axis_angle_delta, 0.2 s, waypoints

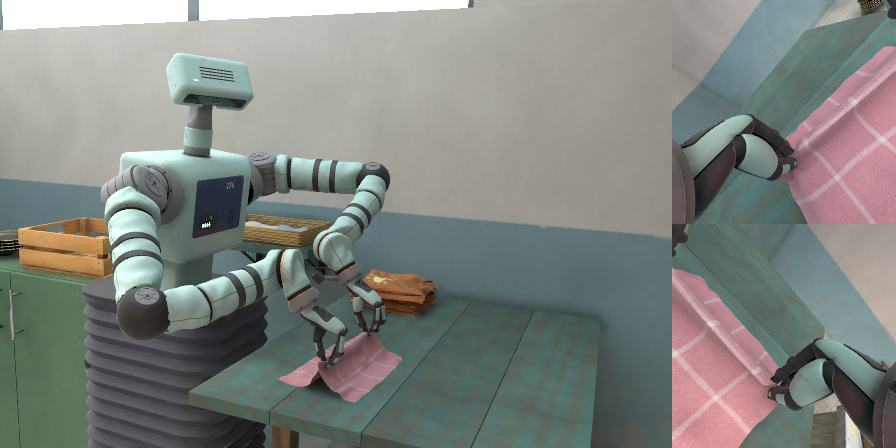R 465 -150 859, 0 0 -100, 100 1 0, 0, tips 12 27 104, 18 38 104, 3 38 105. L 463 54 860, 0 0 -100, -100 0 0, 0, tips 13 -35 103, 17 -46 105, 4 -46 104. Base. Camera 944 -1212 1324, -40 90 -16, 91 41 3

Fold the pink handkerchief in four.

right position: -0.1 0.1 1.6; rotation: -0.45 0.56 -0.69 0.7; thumb: 0.1 1.0 -0.3; index: -0.1 -0.6 -0.3; middle: 0.1 -0.3 -0.2
left position: -0.1 0.1 1.6; rotation: 0.07 0.99 0.16 0.7; thumb: 0.1 -0.5 -0.1; index: 0.0 0.4 -0.1; middle: 0.0 0.1 0.0
base: 0.0 0.0 0.0
